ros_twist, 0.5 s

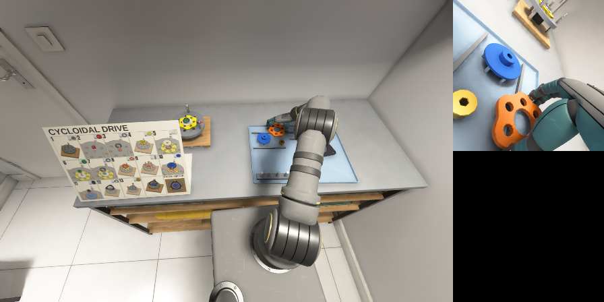R 550 -151 19, 6 3 -100, 41 91 6, 70, tips 13 -2 105, 20 80 106, 5 81 105. Base. Head -6 57. Camera 10 151 690, 55 -6 -83, -10 -99 0

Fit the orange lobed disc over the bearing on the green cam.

twist: {linear: {x: 0.019, y: 0.134, z: 0.082}, angular: {x: -0.02, y: 0.04, z: -0.08}}
gripper: {position: 0.055}
thumb: {thumb_x: 0.000, thumb_y: 0.000, thumb_z: 0.000}
index: {index_x: 0.000, index_y: 0.000, index_z: 0.000}
middle: {middle_x: 0.000, middle_y: 0.000, middle_z: 0.000}
cmd_vel: {linear: {x: 0.000, y: 0.000}, angular: {z: 0.000}}
head: {pan: 0.00, tilt: 0.00}
